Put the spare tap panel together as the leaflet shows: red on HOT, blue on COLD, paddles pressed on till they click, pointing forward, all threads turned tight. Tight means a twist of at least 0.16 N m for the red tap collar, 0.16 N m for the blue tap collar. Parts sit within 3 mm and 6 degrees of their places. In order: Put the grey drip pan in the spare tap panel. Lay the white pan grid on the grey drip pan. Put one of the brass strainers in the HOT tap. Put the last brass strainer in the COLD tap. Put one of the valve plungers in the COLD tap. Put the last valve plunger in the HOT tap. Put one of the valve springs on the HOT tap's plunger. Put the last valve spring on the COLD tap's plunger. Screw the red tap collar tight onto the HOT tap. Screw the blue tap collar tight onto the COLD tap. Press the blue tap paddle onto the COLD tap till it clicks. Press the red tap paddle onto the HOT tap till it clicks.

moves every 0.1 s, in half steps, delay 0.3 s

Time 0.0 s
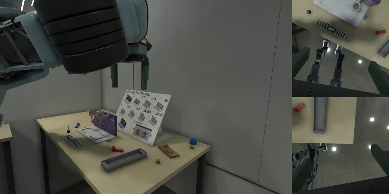C508 R485511378500600500585500447110e479485306 L409499455500600500584500446110e338462482

hold
R500508500 L500508500e504516505
R499526502499500502500e503526504 L502526501499500502500e512550511
R501542503e505546507 L502544501e517578515
R501548503e505558507 L502548501e517582515
R499548502e504562506 L500546500500500500500e513576514
R497544501e505562507 L498542499e512568511
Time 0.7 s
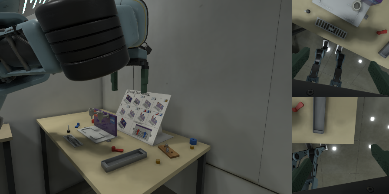C508 R485516378499600499585500447110e479491306 L409505455499600499584500446110e341472484

R499532502e506560510 L499532497501500498500e512558506
R500516500503498499500e504540506 L499516497e511538505
Re499518502 L499502497e505514503
Le503500499
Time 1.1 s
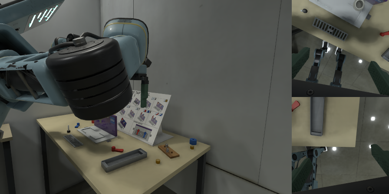C508 R485525378499600499584500446110e480501307 L409514455500600499585500447110e343484486

hold
R499502502
hold
hold
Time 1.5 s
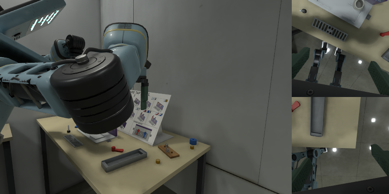C508 R485526377500600500585500447110e480506308 L409514455500600500584500446110e344489486

L501500498
L501502494496500498500
L504502488493500496500
L504504484488498496500e495500504
L503504477484498496500e490498506
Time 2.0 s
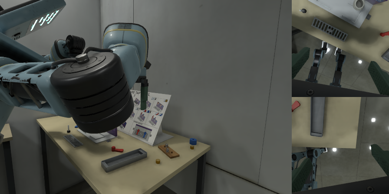C508 R485526378500600500585500447110e480506308 L409515454501600499584499446110e344489486

L503502472480498494500e492498507
L506500467479496494500e493504505
L506500462474494493500e489506508
L504498457470494493500e486504509
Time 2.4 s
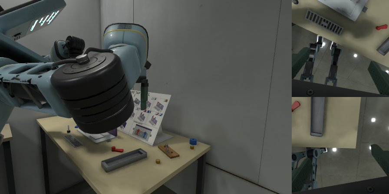C508 R485526378500600500585500447110e480506308 L410515450504599489585491448110e343489487

L506492454465492493500e486506509
L506486449462490494500e486508509
L507480447458488494500e484506510
L507472447455486495500e481506511
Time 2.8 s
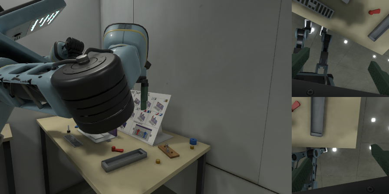C508 R485526378500600500585500447110e480506308 L411514440510594466586475457110e340490489

L506464449452482498500e478508511
L508458450449480499500e478510511
L511450456446478499500e476510512
L512442463445476503500e478514511
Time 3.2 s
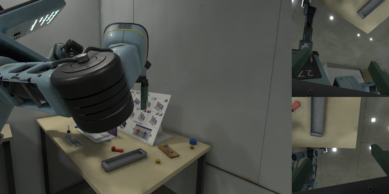C508 R485526378500600500585500447110e480506308 L412509430517580442589462474110e337491491

L515432474441474506500e477510511
L520428483437470508500e474512511
L523428498437468513500e471516512
L527430514435466516500e472512510
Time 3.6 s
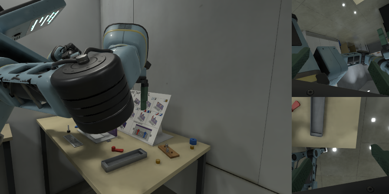C508 R485526378500600500585500447110e480506308 L415497421529551419591459507110e332493493

L531430527435464518500e470508510
L534438544434462520500e468514510
L536450561432460523500e468518510
L538462576432460528500e469514509
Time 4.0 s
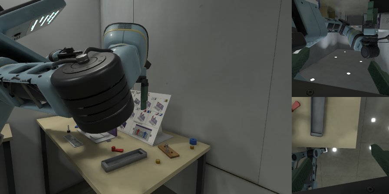C508 R485526378500600500585500447110e480506308 L421479422550509414586486549110e324496496

L538478587433458531500e467510508
L534496596433458533500
L529516605434458536500
L523534608438456538500
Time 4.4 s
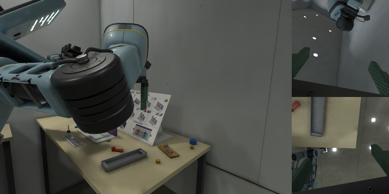C508 R485526378500600500585500447110e480506308 L428471436572484432569528567110e319498498

L514556608439456541500e466510505
L503572603441456541500e469512504
L491590597443456545500e467508503
L478600587445458546500e465508502
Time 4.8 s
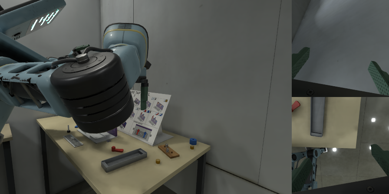C508 R485526378500600500585500447110e480506308 L434476459593483469533575558110e311500499

L464612578447458547500e468510501
L453618566450460549500e470510501
L440618550455462549500
L429616538457464548500
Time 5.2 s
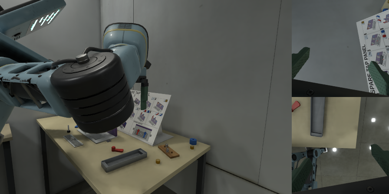C508 R485526378500600500585500447110e480506308 L430500482599515506484597517110e302504500

L420614524461466550500
L414606514464468549500e476508499
L411596504467470546500e479512498
L406584495472472546500e479508498
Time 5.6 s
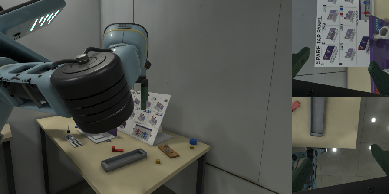C508 R485526378500600500585500447110e480506308 L415526490582554520451584476110e296504499

L404572489475476545500
L407564484475480544500
L411554481477482540500
L416542479481484537500
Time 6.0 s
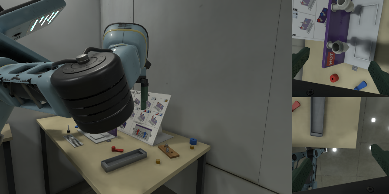C508 R485526378500600500585500447110e480506308 L397543490558579519436559450110e292506499

L421532480484486535500e490506497
L430524480486488531500
L438520480488492528500
L446514483490494524500
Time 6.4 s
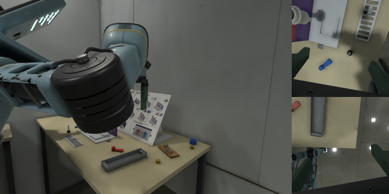C508 R485526378500600500585500447110e480506308 L378554486529595511431529434110e287507498

L454510485491494522500
L462506487494494517500
L471504490495496513500
L480504494495498509500
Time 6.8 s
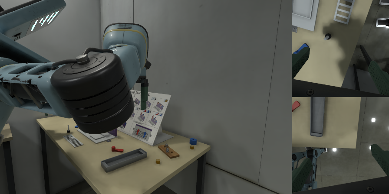C508 R485526378500600500585500447110e480506308 L364558482509600503432509428110e284507498

L490502497
hold
hold
hold
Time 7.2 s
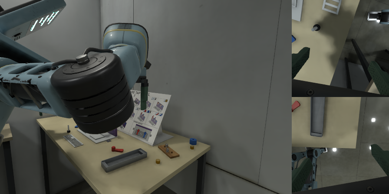C508 R485526378500600500585500447110e480506308 L359559480501600500433500426110e283507498

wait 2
R499504502500502500500
R499506502
R500506504500502500500
R499508506
R497510505500504500500
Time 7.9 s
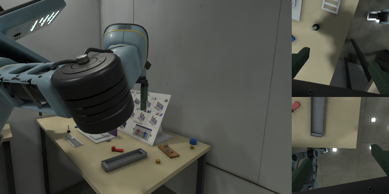C508 R485527378500600500584500446110e480506308 L358559480501600500433500426110e283507498

R497512505501506503500e501510503 Le500498500
R498514508e501510503
R497516510500504500500e502506505 Le503506499
R495518511500506500500e502504505
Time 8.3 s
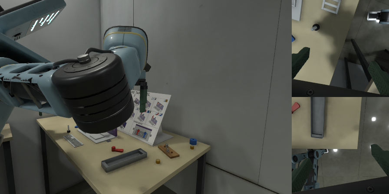C508 R485529379500600500583500444110e481506308 L358559480501600500433500426110e283507498

R495518511502506501500e501510503
R496520512502506501500e501508503
R494522512501506503500e503508508
R493522514499506502500e504508509
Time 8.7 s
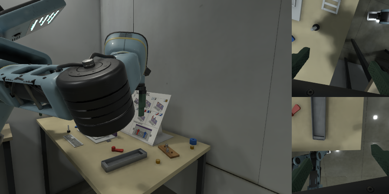C508 R484532381499600500581501441110e481508309 L358559480501600500433500426110e283508498

R492522516500506500500e504508509
R490522515502506501500e503506508
R489526517502506501500e503508504
R489526517502506501500e503510511
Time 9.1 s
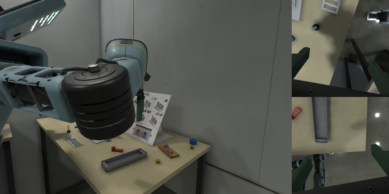C508 R483537383498600500577502437110e482510311 L358559480501600500433500426110e283508498

R489524517502506501500e503508511
R486524518499504502500e506506510
R486526518499504502500e506504514
R486524518502506501500e503504511
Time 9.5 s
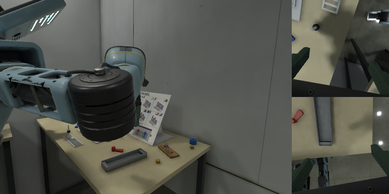C508 R481543387498600501574503433110e483511313 L358559480501600500433500426110e283508498

R485526517502506501500e503502511
R483526516500506500500e505502512
R486524515500506500500e505502512
R486522515500504500500e505500512
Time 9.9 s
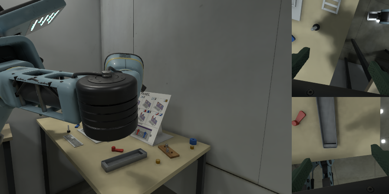C508 R478548390497600502571503430110e483512315 L358559480501600500433500426110e283508498

R484522514500504500500e505498512
R485522512500504500500e504496509
R486522511500504500500e504496509
R486520511500504500500e504496509
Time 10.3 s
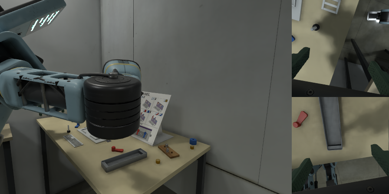C508 R475554394497600502568503427110e485513318 L358559480501600500433500426110e283508498

R485520508500504500500e503496511
R486518506500504500500e503498508
R487518507501504498500e504496506
R490516506499504497500e504492513
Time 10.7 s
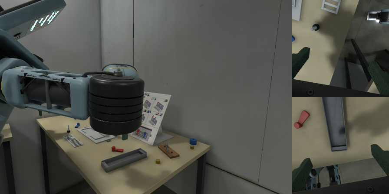C508 R471559396497600501565503424110e486512321 L358559480501600500433500426110e283508498

R489516503e503494511
R489514503500502500500e503492508
R490514502500504500500e502496505
R493512501498504499500e503496508
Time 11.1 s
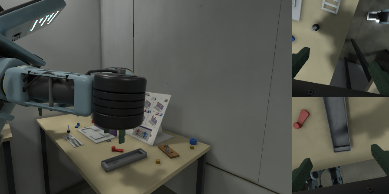C508 R469563397499600501563502422110e487511323 L358559480501600500433500426110e283508498

R493512501498502499500e503496508
R495510502e502494505
R496508500500502500500e502490501
R496506498
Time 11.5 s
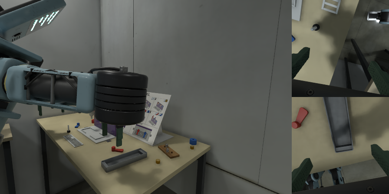C508 R467566398499600500561501421110e487510324 L358559480501600500433500426110e283508498

R496506498499502497500
R496506498
R498504499500502500500
R500504500
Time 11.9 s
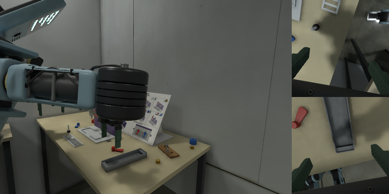C508 R466568398499600500560501420110e487509325 L358559480501600500433500426110e283508498

R500502500e500494504
hold
hold
hold
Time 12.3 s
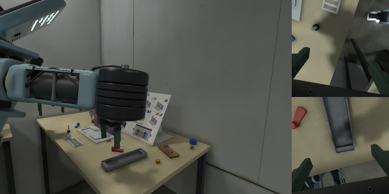C508 R466569398500600500559500420110e488509325 L358559480501600500433500426110e283508498

R520514510500502500472
R540532523
R551552528500502500500
R551564528
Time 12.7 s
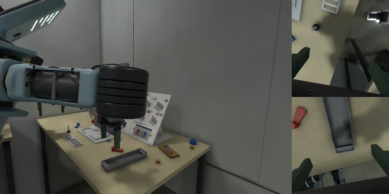C508 R467570399500600500559500419104e488508325 L358559480501600500433500426110e283508498

R536564521500502500500
R517556511
R504544505
R502534501501500498486
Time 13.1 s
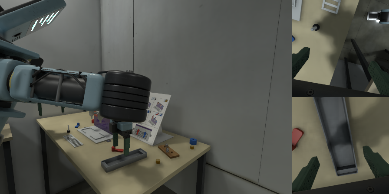C508 R477581403500600500558500419082e489511329 L358559480501600500433500426110e283508498

R500522500
R500510500
R500504500
hold
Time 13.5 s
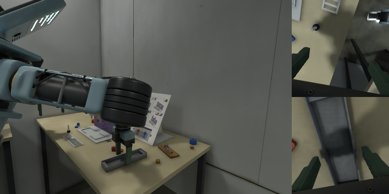C508 R478591404501600500558499418068e489515332 L358559480501600500433500426110e283508498

hold
R500498500500500500483
hold
hold
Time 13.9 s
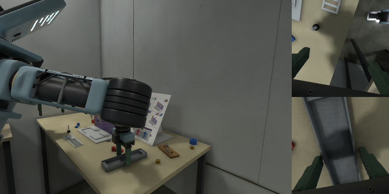C508 R478591404501600500558499418068e489515332 L358559480501600500433500426110e283508498

hold
hold
R500500500500500500495
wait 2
R497478501
R491456504500496500500
R472452515500484500500e504486513
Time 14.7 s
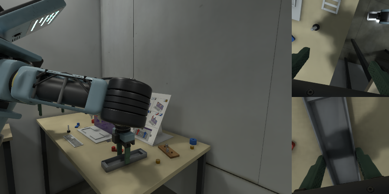C508 R478591404501600500558499418055e489515332 L358559480501600500433500426110e283508498

R450460528500470500500e508492533
R424468542500456500500e509502561
R407474554500446500500e508510585
R400480559500442500500e503510605
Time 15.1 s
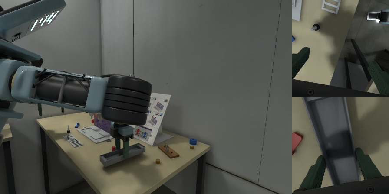C508 R475584406500600500562500422055e489513333 L358559480501600500433500426110e283508498

R399486561500442500500
R401492562500442500500
R400494563500440500500
R401494566502440501500
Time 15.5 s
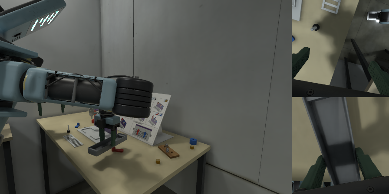C508 R454577419500600500590499456055e490515357 L358559480501600500433500426110e283508498

R402496569502440501500e456506617
R405498571500440500500e448498615
R408500574500440500500e437500609
R412502579502440501500e431502599
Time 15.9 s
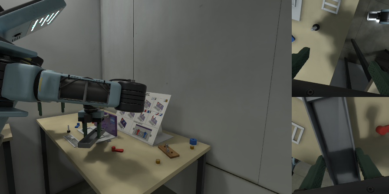C508 R432576434500600500600500500055e483518383 L358559480501600500433500426110e283508498

R420502585502442501500e428498589
R439504583502448501500e434496572
R462504579502458501500
R495504567502474501500
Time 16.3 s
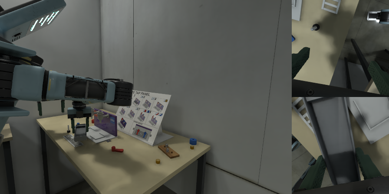C508 R414577449500600499592500540055e472518401 L358559480501600500433500426110e283508498

R523502557502486501500
R542502551
R547502549
R541502539
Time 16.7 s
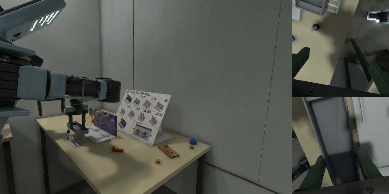C508 R406577468500600499574500568055e459517414 L358559480501600500433500426110e283508498

R528502528501500498500
R515502514
hold
hold
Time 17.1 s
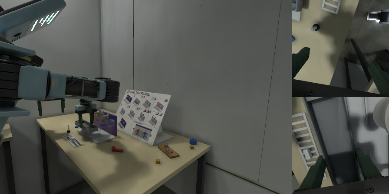C508 R416578477500600500573501568055e458517415 L358559480501600500433500426110e283508498

hold
R513512505497502496500
R528522507496502495500
R528524507496502495500
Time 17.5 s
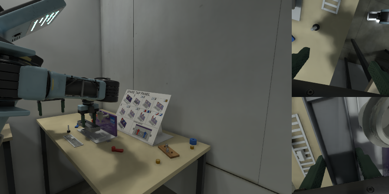C508 R417578478500600500573500569055e458517415 L358559480501600500433500426110e283508498

R523520507497502496500
R512518504
R504518500
R500518500e497502501
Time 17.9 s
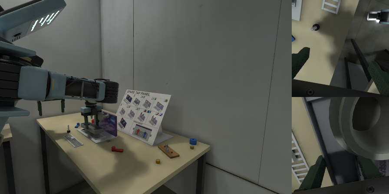C508 R422582479503600497574500568055e457519415 L358559480501600500433500426110e283508498

R499518502
R495512504
R492506507
R495504506504500502500
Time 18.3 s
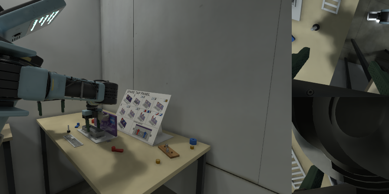C508 R423586479504600497574499567055e457520415 L358559480501600500433500426110e283508498

R496506503506500505500
R499506502506500505500
R500504500504500505500
R501502498
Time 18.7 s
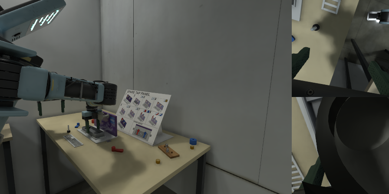C508 R422588480503600498574499567055e456521416 L359559480501600500433500426110e283508498

hold
hold
R500502500502500501515
hold
hold
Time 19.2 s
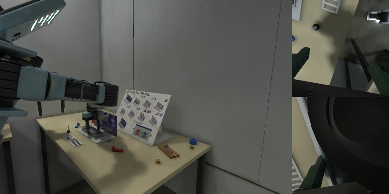C508 R422589480501600500574499567055e458522414 L358559480501600500433500426110e283508498

hold
R500494500 L504502497500500500460
R500468500 L522512489500502500460
R503434499 L546526476502504501460
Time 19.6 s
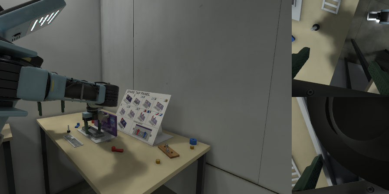C508 R422589480501600501574499567070e458522414 L358559480501600500433500426110e283508498

R506406496498502499500 L566538464502504501460
R510388494498504499472e513440500 L578544457500504500463
R514380489500506500500e519432494 L585546456500506500500
R522380484500508500500e520434488 L584548455500506500500
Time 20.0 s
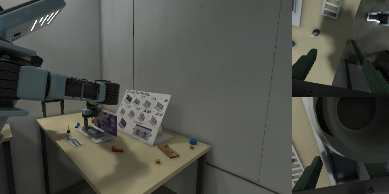C508 R422579480500600501574499567070e460516413 L365563476500600500432500427070e294511499

R534386473498512499500e524440479 L578544457500504500500
R545392465498518499500e533446465 L571540462501504498500
R560410452498524499500e542454454 L555532472501504498500
R573426441500530500500 L537520481
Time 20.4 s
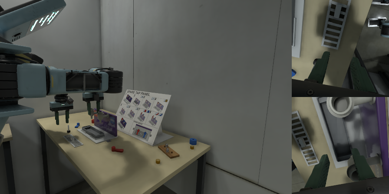C508 R425556478500600501577499564042e463505412 L381572468499600500429500429040e311516498

R585452431500534500500 L519508489
R592478426498536499500
R595500425498538499500 L500500500
R595516425499538502500e548512406
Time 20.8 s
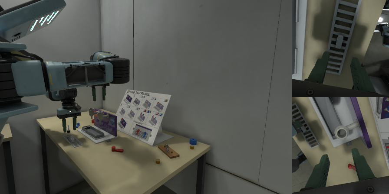C508 R440534465501600501589499546042e476494397 L394580461500600500428500431040e325521494

R594532427499538502500e542516400 L500500500500502500500
R591540428500538500500e532518406
R587548430500536500500
R587558432498534499500
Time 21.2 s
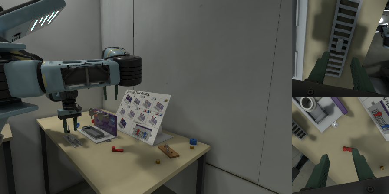C508 R458534450500600500597500522042e485496381 L394580461500600500428500431040e325521494

R586560434500534500500
R581564434500534500500
R579568437500532500500
R578572439500532500500
